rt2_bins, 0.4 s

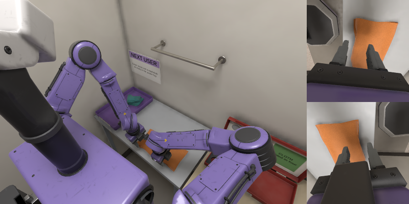R 351 -45 881, 19 -2 -98, -98 1 -19, 46. L 361 123 881, 18 -2 -98, 97 -14 18, 46. Base. Camera 34 -278 1638, 56 48 -68, 60 -80 -7

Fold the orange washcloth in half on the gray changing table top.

0 138 137 132 116 133 183 104 177 114 132 132 138 42 103 128 128 128
